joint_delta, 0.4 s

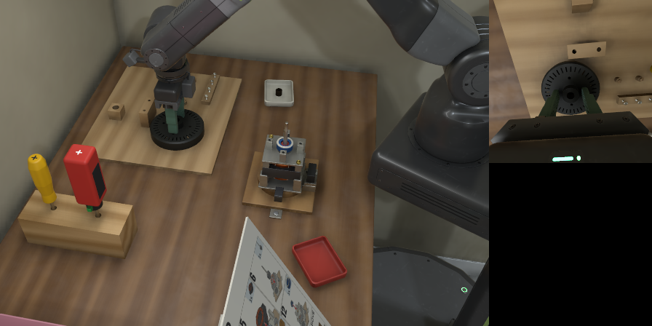R joints -30 58 76 0 46 4, 582 227 845, 0 0 -100, 44 -90 0, 44. Torso joints 508. Camera -86 896 1633, 42 -58 -70, -81 -59 1

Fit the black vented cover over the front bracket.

R500501500500500500479
